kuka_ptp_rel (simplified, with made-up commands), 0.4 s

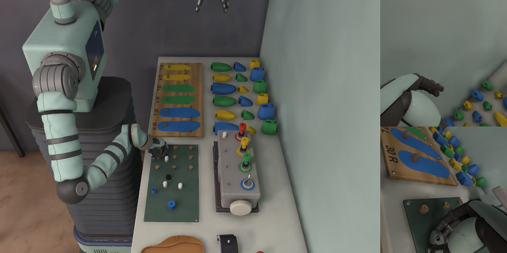R joints 7 45 -57 126 23 -69 61, 273 -124 863, 0 0 -100, 86 50 0, 21, tips 13 21 105, 20 54 106, 5 54 106. L joints 112 66 -75 106 118 -100 97, 471 143 1347, 0 0 -100, -100 0 0, 81, tips 13 10 103, 18 -89 104, 3 -90 105. Torso joints 380. Base. Camera 411 -997 1873, -1 72 -70, 100 1 0

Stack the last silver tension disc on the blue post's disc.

R: PTP_REL {A1 6.00, A2 5.40, A3 5.21, A4 6.12, A5 13.78, A6 -6.76, A7 2.05}
R: GRIP(4.4)
R: SET_thumb({thumb_x 1.0, thumb_y 4.0, thumb_z -1.6})
R: SET_index({index_x -0.7, index_y 0.2, index_z -0.6})
R: SET_middle({middle_x 0.0, middle_y 0.1, middle_z -1.4})
L: PTP_REL {A1 0.05, A2 -0.10, A3 0.00, A4 -0.22, A5 0.06, A6 -0.06, A7 -0.10}
